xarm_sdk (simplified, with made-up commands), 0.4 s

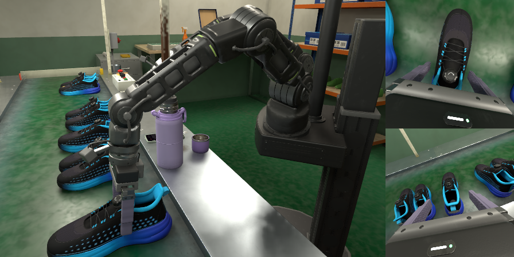R 690 196 163, 63 44 -64, 57 -82 0, 110. L 389 672 49, 8 8 -99, 71 -71 0, 110. Camera 23 1128 500, 34 -86 -38, -93 -37 1
right.set_servo_cartesian([689.7, 195.8, 162.9, 179.8, -49.9, 35.1])
right.set_gripper_position(848)
left.set_servo_cartesian([389.3, 672.0, 49.3, -179.8, -6.5, 45.0])
left.set_gripper_position(848)

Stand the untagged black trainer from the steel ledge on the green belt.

right.set_servo_cartesian([689.7, 195.6, 162.9, 179.8, -49.9, 35.1])
left.set_servo_cartesian([389.2, 670.7, 123.0, -179.8, -6.4, 45.0])
